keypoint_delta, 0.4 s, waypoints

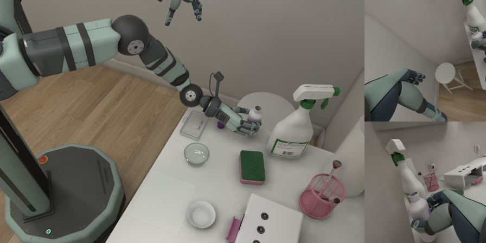R 227 671 575, 90 36 26, 28 -1 -96, 35, tips 14 15 104, 17 62 105, 3 63 105, -11 61 102. L 12 481 800, 0 100 0, -94 0 -35, 81, tips 13 10 103, 18 -89 104, 3 -89 105, -11 -90 102. Camera 1497, 1 77 64, 100 -2 0

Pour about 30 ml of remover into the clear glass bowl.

R506444501478551475472547504t500521495i500488497m500493498r500497499 L499500500501500500501499500
